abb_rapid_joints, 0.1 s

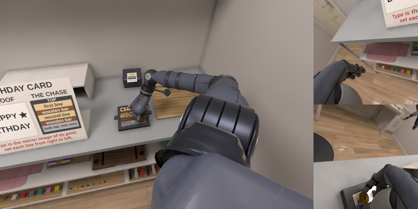R joints -5 65 -7 89 103 -75 -90, 377 -427 35, 0 0 -100, 12 99 0, 10, tips 14 29 124, 16 64 125, 6 44 69, -10 40 61, -21 40 56. L joints 57 46 -70 95 39 -62 54, 610 227 99, 0 0 -100, -100 0 0, 96, tips 15 12 123, 21 -106 124, 4 -106 125, -13 -107 122, -28 -104 102. Torso joints 794. Base. Head -60 48. Camera 89 -69 654, 33 -58 -75, -87 -50 0
T_ROB_R: MoveAbsJ [-4.8,65.3,-7.5,88.5,103.2,-75.1,-90.2], vmax, fine, tool0;
T_ROB_R: g_MoveTo 9.8;
T_ROB_R: Set_thumb [13.6,29.2,123.8];
T_ROB_R: Set_index [15.9,64.4,124.9];
T_ROB_R: Set_middle [6.4,43.5,68.7];
T_ROB_R: Set_ring [-9.6,40.1,60.9];
T_ROB_R: Set_little [-21.1,39.6,55.7];
T_ROB_L: MoveAbsJ [57.1,46.2,-70.4,95.1,38.5,-62.3,53.6], vmax, fine, tool0;
T_ROB_L: g_MoveTo 96.0;
T_ROB_L: Set_thumb [15.0,12.0,123.1];
T_ROB_L: Set_index [21.1,-105.6,124.2];
T_ROB_L: Set_middle [4.0,-106.2,125.3];
T_ROB_L: Set_ring [-12.6,-106.9,121.5];
T_ROB_L: Set_little [-28.2,-104.4,102.2];
Set_torso [794.4];
Set_base [0.0,0.0,0.0];
Set_head [-60.3,48.3];

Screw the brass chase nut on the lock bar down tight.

T_ROB_R: MoveAbsJ [-22.7,66.7,5.0,96.8,101.6,-56.7,-69.6], vmax, fine, tool0;
T_ROB_R: g_MoveTo 0.0;
T_ROB_R: Set_thumb [16.7,36.0,122.9];
T_ROB_R: Set_index [16.3,58.5,123.9];
T_ROB_R: Set_middle [6.3,43.5,66.7];
T_ROB_R: Set_ring [-9.6,40.2,58.8];
T_ROB_R: Set_little [-20.9,39.8,54.1];
T_ROB_L: MoveAbsJ [56.9,46.1,-70.5,94.9,38.3,-62.2,53.7], vmax, fine, tool0;
Set_torso [796.3];
Set_base [0.0,-0.3,0.0];
Set_head [-60.2,48.3];
